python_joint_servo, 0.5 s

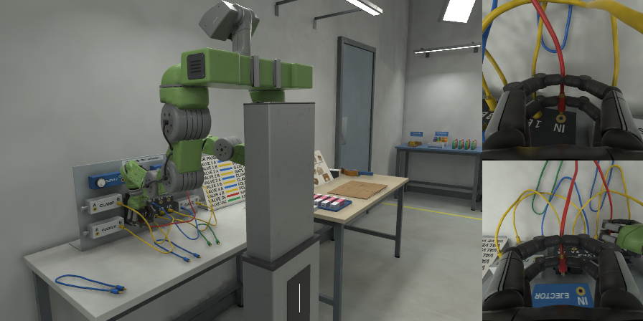R joints -8 4 87 27 68 -157 -13, 549 -135 267, 1 -1 -100, 3 100 -1, 0, tips 18 -8 132, 18 6 131, -18 10 130, -18 -12 130. L joints -13 14 46 36 47 -115 -38, 580 39 75, 0 -16 -99, 1 99 -16, 0, tips 18 7 131, 18 -8 132, -18 -12 129, -18 11 129. Torso joints 807. Base. Camera -641 818 578, 64 -76 -16, -77 -64 -2
right.servo_j([-0.138, 0.065, 1.515, 0.463, 1.179, -2.746, -0.222])
right.gripper.move(0.000)
right.move_thumb(0.018, -0.008, 0.132)
right.move_index(0.018, 0.006, 0.131)
right.move_middle(-0.018, 0.010, 0.130)
right.move_ring(-0.018, -0.012, 0.130)
left.servo_j([-0.235, 0.239, 0.809, 0.633, 0.818, -2.006, -0.671])
left.gripper.move(0.000)
left.move_thumb(0.018, 0.007, 0.131)
left.move_index(0.018, -0.008, 0.132)
left.move_middle(-0.018, -0.012, 0.129)
left.move_ring(-0.018, 0.011, 0.129)
torso.move(0.807)
base.move(0.000, 0.000, 0.000)

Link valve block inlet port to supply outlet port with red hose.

right.servo_j([-0.138, 0.067, 1.515, 0.462, 1.180, -2.746, -0.221])
right.move_thumb(0.018, 0.015, 0.112)
right.move_index(0.018, -0.025, 0.102)
right.move_middle(-0.018, -0.019, 0.105)
right.move_ring(-0.018, 0.018, 0.106)
left.servo_j([-0.233, 0.278, 0.770, 0.631, 0.780, -1.953, -0.697])
left.move_thumb(0.018, -0.014, 0.112)
left.move_index(0.018, 0.025, 0.102)
left.move_middle(-0.018, 0.017, 0.106)
left.move_ring(-0.018, -0.018, 0.106)
